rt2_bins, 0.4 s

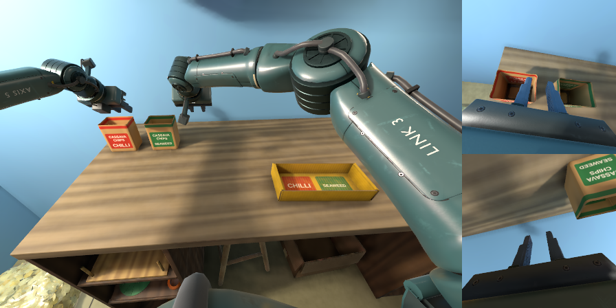R 704 0 169, 71 -8 -70, 12 99 0, 30. L 745 257 168, 70 -15 -69, -19 -98 1, 30. Base. Head -10 38. Camera 114 -15 414, 78 -14 -61, -18 -98 0

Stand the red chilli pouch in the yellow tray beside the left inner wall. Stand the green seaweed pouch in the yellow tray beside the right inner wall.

0 128 128 128 128 128 128 186 128 128 128 128 128 128 186 133 166 131 128 128
